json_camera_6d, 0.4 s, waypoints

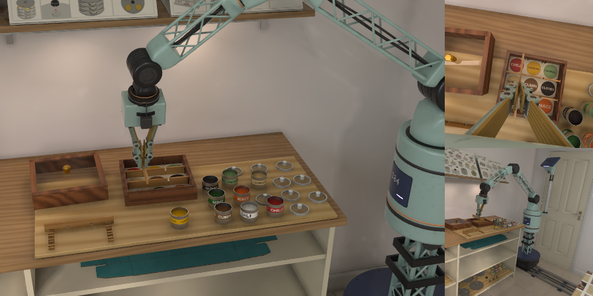R -248 38 1934, -10 77 63, 96 -9 26, 4. Camera 1066, 2 -88 -47
{"arm": {"position": [-0.248, 0.038, 1.934], "rotation": [-0.255, -0.632, 0.732, 0.962, -0.091, 0.256], "gripper": 0.004}}

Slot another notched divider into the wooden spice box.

{"arm": {"position": [-0.242, 0.045, 1.952], "rotation": [-0.211, -0.640, 0.739, 0.975, -0.086, 0.204], "gripper": 0.000}}
